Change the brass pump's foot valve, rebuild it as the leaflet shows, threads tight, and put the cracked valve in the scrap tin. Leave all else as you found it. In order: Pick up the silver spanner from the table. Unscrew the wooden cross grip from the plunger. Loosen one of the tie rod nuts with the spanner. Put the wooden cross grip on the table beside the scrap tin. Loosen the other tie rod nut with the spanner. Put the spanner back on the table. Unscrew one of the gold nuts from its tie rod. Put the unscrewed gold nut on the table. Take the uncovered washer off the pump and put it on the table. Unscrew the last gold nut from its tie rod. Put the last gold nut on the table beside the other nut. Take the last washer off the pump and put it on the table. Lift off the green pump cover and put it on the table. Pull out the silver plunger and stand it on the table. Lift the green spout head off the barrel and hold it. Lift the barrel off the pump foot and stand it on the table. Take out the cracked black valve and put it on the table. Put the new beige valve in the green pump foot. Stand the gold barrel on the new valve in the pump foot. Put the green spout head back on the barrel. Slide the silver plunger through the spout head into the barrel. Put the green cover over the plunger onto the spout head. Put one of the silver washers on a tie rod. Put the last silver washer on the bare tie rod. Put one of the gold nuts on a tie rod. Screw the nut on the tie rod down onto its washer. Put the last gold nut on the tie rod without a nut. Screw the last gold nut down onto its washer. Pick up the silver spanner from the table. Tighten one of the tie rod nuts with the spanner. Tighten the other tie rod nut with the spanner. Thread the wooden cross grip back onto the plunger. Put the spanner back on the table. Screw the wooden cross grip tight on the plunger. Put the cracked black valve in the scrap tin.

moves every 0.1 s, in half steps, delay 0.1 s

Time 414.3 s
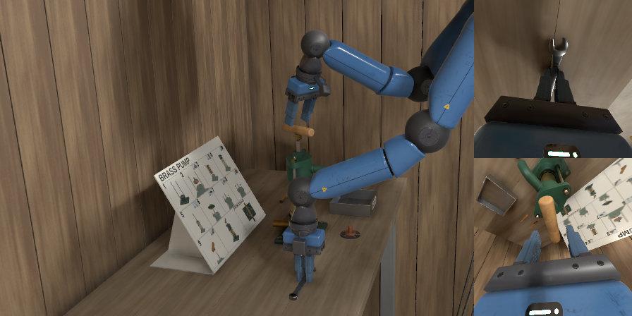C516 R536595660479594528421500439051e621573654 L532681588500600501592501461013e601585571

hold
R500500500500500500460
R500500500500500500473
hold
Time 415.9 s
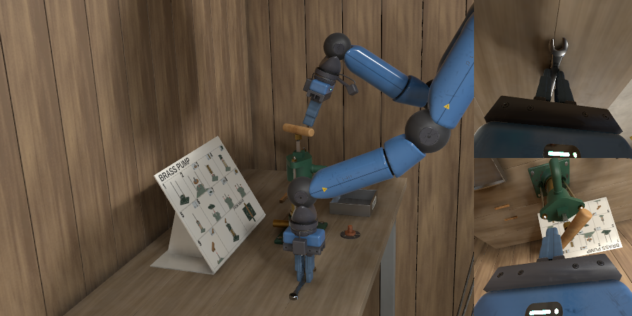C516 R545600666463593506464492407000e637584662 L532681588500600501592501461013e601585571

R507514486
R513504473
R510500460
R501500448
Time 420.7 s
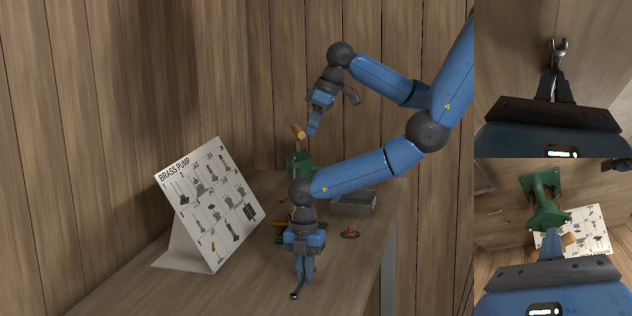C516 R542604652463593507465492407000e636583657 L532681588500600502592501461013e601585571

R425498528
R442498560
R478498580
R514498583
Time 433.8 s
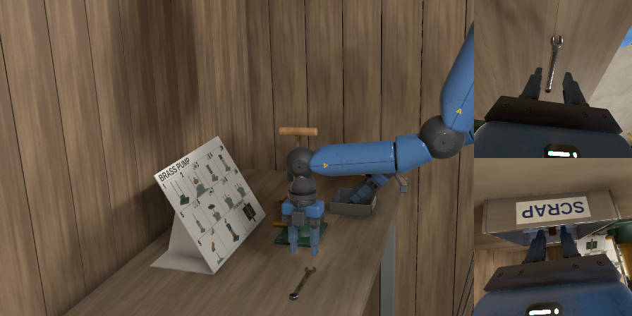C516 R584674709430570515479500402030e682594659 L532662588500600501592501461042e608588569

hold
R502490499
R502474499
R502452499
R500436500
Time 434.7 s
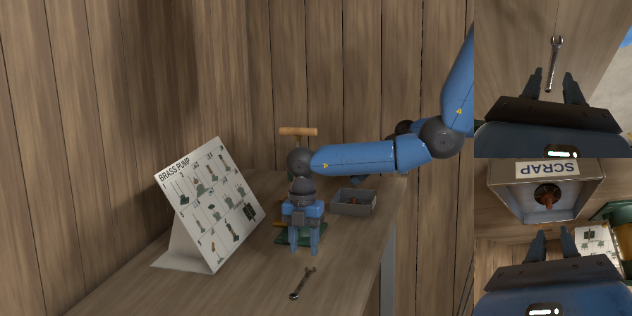C516 R585657709430570515479500402030e688593655 L532662588500600501592501461042e608588569

R500488500
hold
hold
hold
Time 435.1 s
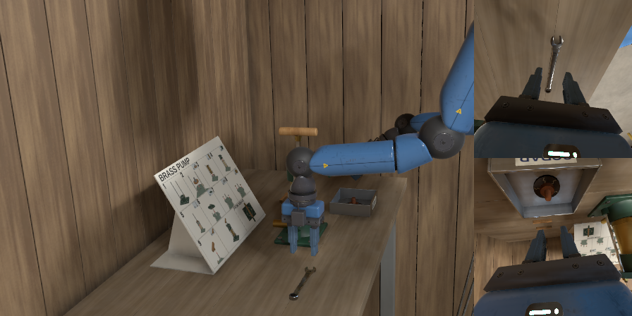C516 R585654709430570515479500402030e689593655 L532662588500600501592501461042e608588569

hold
hold
hold
hold
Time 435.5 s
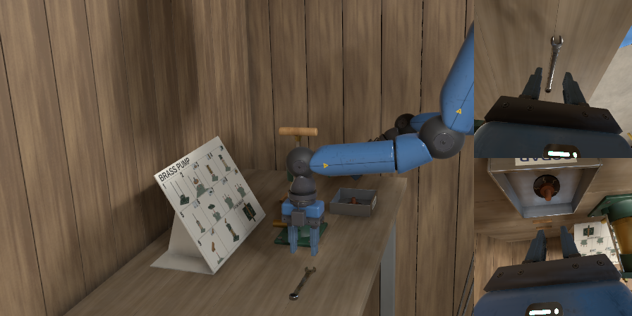C516 R585654709430570515479500402030e689593655 L532662588500600501592501461042e608588569

hold
hold
hold
hold
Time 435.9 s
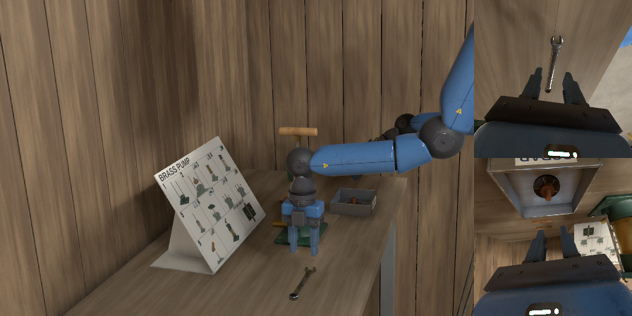C516 R585654709430570515479500402030e689593655 L532662588500600501592501461042e608588569

done
